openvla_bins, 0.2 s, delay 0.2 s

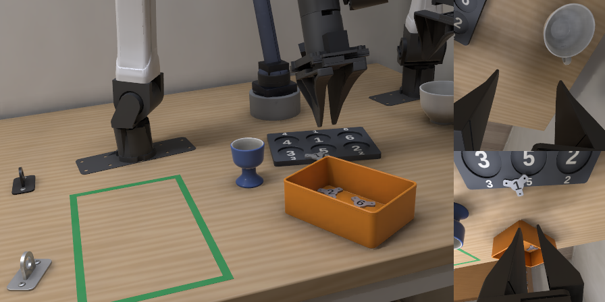R 148 -49 837, 17 99 4, 97 -17 17, 20. L 345 -163 884, 7 88 46, 91 -25 33, 75. Camera 1178, -7 -92 -40

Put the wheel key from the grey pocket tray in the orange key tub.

123 140 136 130 125 129 68 128 128 128 128 128 128 255
